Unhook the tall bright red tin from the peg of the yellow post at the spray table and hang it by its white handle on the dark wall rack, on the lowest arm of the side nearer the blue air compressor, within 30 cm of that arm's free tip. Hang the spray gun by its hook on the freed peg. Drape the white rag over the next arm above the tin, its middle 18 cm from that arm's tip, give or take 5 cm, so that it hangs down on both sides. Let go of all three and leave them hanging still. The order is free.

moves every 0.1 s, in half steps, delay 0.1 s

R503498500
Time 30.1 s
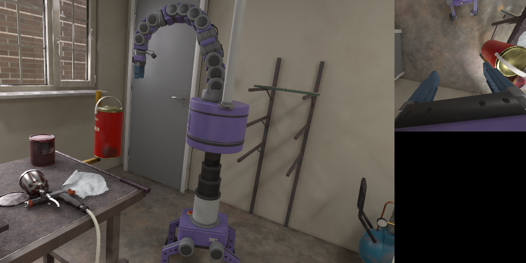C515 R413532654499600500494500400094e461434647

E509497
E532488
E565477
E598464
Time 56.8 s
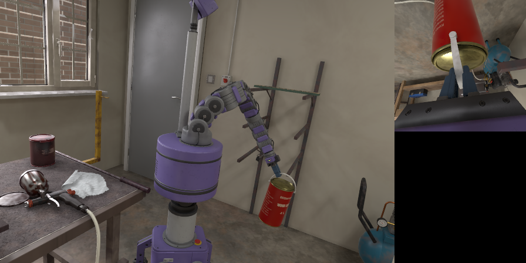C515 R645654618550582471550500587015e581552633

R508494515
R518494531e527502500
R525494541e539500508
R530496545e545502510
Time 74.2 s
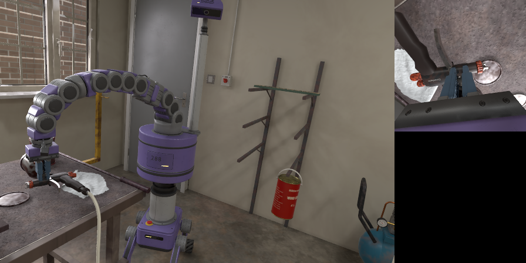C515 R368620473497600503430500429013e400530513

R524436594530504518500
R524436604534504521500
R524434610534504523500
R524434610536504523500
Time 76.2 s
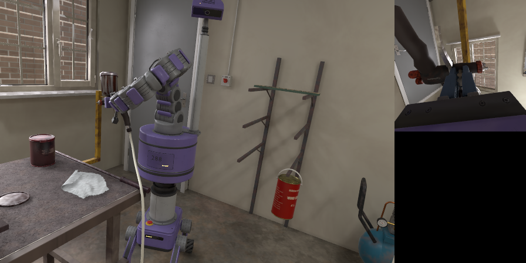C515 R393561581449516584415506447014e469511531

R506480522
R502486510
R500492504508498502500
hold
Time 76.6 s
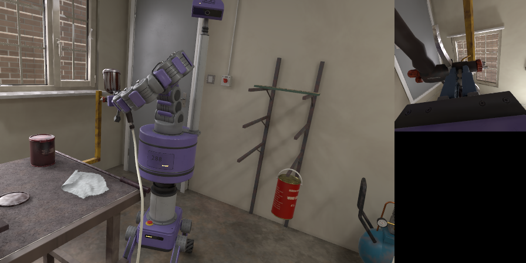C515 R395558584449511586414506449014e472514532

hold
hold
hold
hold
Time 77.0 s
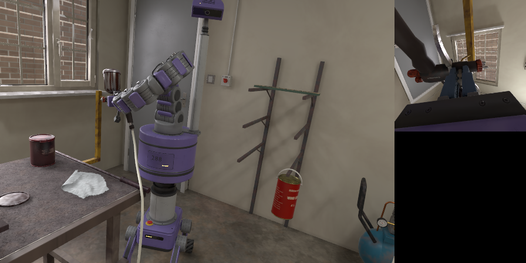C515 R395558585449510585415506448013e472515531

hold
hold
hold
hold
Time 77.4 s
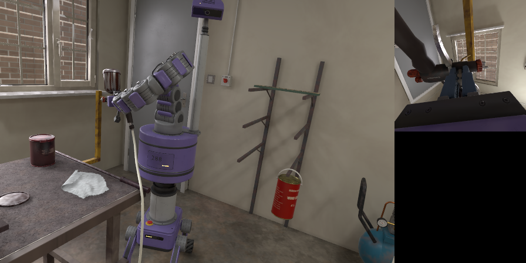C515 R395558585449510585415506448013e472515531

hold
hold
hold
hold
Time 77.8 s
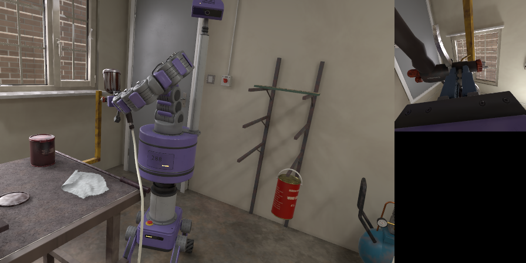C515 R395558585449510585415506448013e472515531

hold
R488504510514498502500
R478516516522498504500e476560472
R470524518526496506500
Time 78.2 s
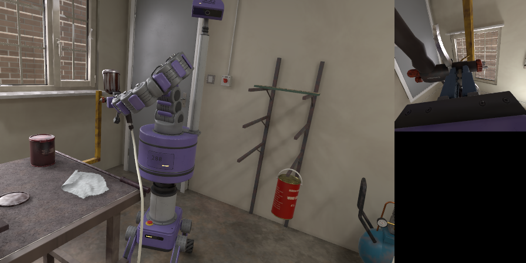C515 R393560585448505586415508448013e471517530

R470524520526496506500
R470522520526496506500
R470522518524496506500
R470514518518496504500
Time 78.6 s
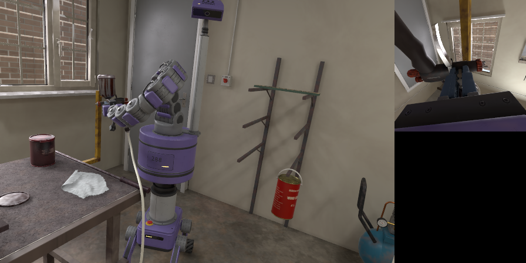C515 R386566589447490584415512448013e465534525

R472506518512498502500
R474498520
R474494520506498502500
R474492520
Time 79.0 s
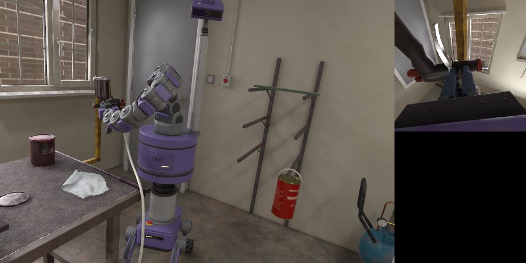C515 R380568592447485584415513449013e459543524

R474492518
R476492518
R476492518
R482496516
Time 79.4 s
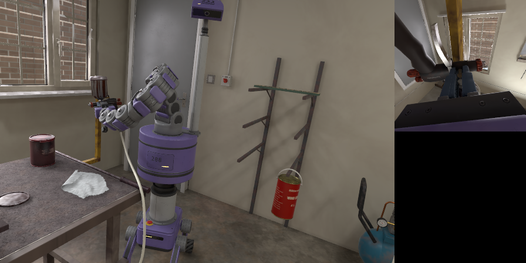C515 R375568595447485583415513449013e454544525

R488502512
R494506508
R498508504
hold
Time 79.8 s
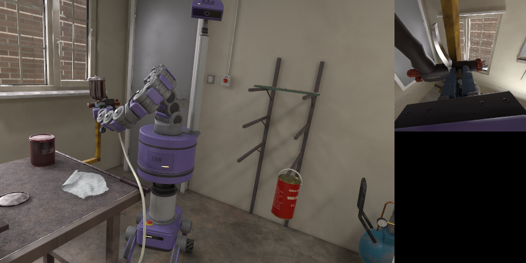C515 R372570597447485583415513449013e451546526

R502498502
hold
hold
R502500502500498502521
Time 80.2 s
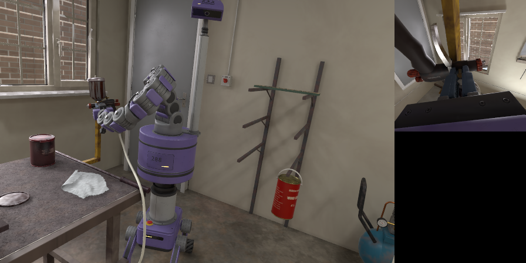C515 R372571597447484583415514449013e450548526

hold
hold
R500496502502500500500
hold
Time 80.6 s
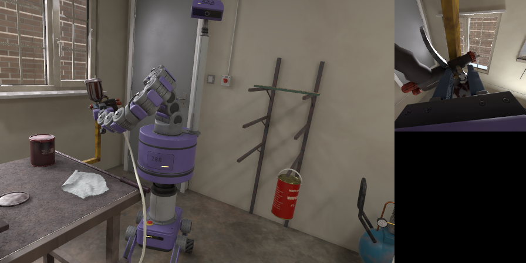C515 R372571597447484583415513448034e451548526

hold
R504498500500500500479
R512502486e502488490
R522504470e504480482
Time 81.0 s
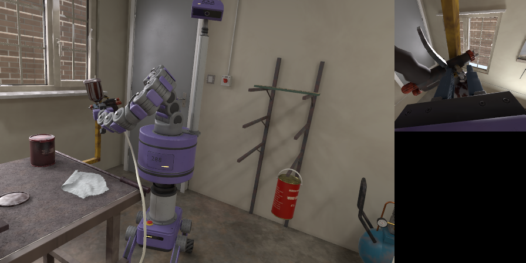C515 R372571596447483583415513449024e451548526

R531508457
R535510447498500500500
R535514441494500498500e510468472
R533518443490500494503
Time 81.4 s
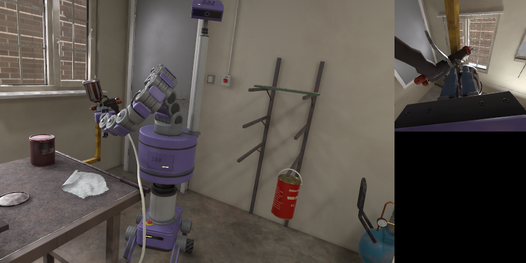C515 R379573586447484583416513448013e454545522

R525526444484500490500
R523530444478500488500
R519534442470502484500
R515538442466502479505
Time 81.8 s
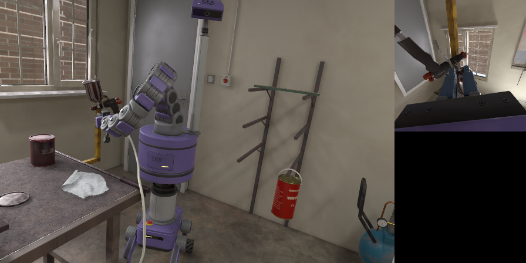C515 R384579573446500584417513446016e456536518

R513540442464500477500
R515542438464500477503
R515540438464500479500
R515540440464500479503e470450506
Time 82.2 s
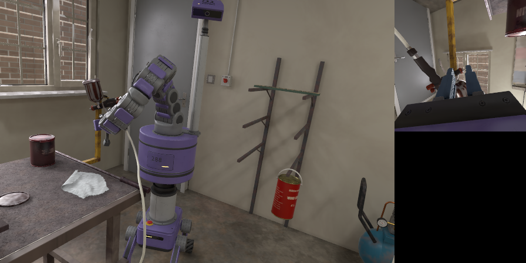C515 R387588560449529581418513443024e454524518

R517540438464502477500
R515542436462502477500
R515540436462500477500
R517538438464500477505
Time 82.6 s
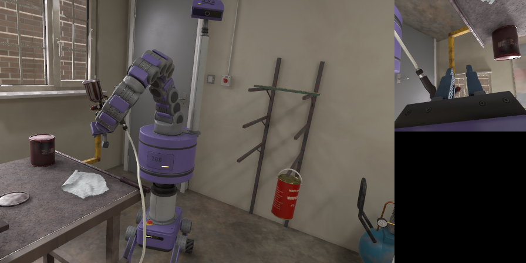C515 R390597546456557570420510441027e448514519

R517538436464500477500
R517538434462500479503
R519536434462500479500
R517536432462500477503
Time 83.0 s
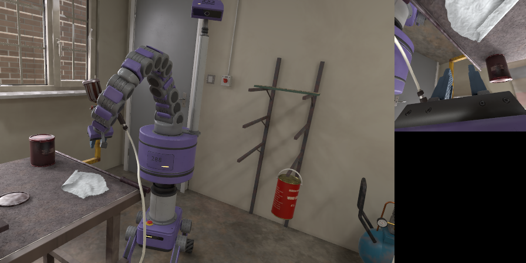C515 R394606533467578553421508439035e441509522

R517536432462500477500
R517534432462500477503
R519532432464500477500
R517532432462502479500
